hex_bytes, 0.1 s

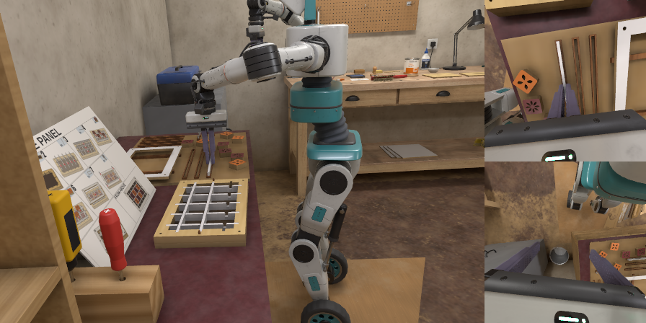R 62 169 1686, 0 100 0, -23 0 -97, 128. L -130 422 1159, 0 100 0, -100 0 -2, 5. Base. Camera 450, -2 35 94, 100 5 0

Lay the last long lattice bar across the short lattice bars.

8008008008008008000008008017F1800800800FF3800800800
